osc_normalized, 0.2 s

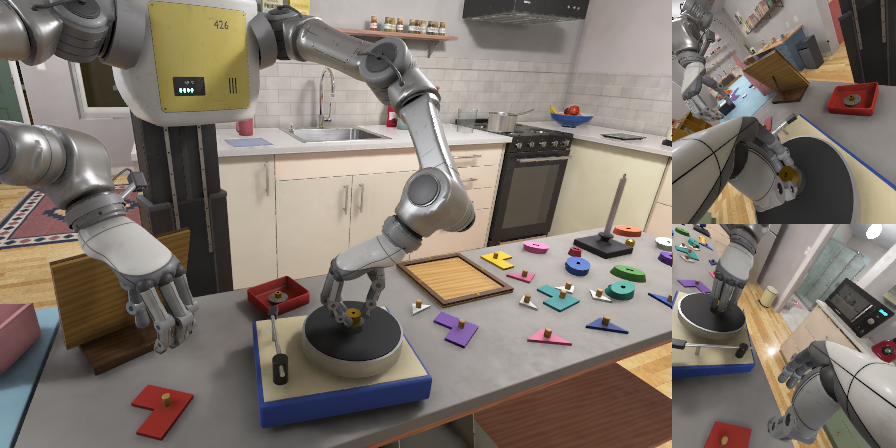R 580 -300 182, 0 0 -100, 94 34 0, 49, tips 13 18 134, 25 83 135, 7 83 135, -11 84 131. L 650 -15 122, 0 0 -100, 59 81 0, 20, tips 15 -32 134, 25 -67 136, 7 -69 135, -11 -63 131. Camera 1049 -419 504, -69 62 -37, 66 75 3

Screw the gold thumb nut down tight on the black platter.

[0.000, -0.001, 0.000, 0.000, 0.000, 0.000, 0.05, 0.000, 0.000, 0.000, 0.000, 0.000, 0.000, 0.000, 0.000, 0.000, 0.000, 0.000, 0.000, 0.002, -0.008, 0.000, -0.002, -0.011, 0.037, 0.60, 0.000, 0.026, 0.007, 0.003, -0.013, 0.004, 0.000, -0.009, 0.003, 0.000, 0.000, 0.000]
